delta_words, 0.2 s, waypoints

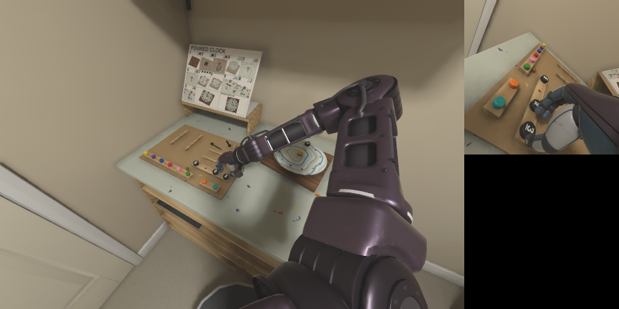R -26 475 396, -6 100 4, -81 -7 58, 31, tips 13 17 105, 20 61 105, 5 61 105, -9 34 55, -18 33 50. Base. Head -34 44. Camera 531, 0 69 72, 100 0 0

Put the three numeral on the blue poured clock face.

R right 1 down 13 cw 1 open 1t500499500i500500500m500501500l500500500 B500500500 E501500
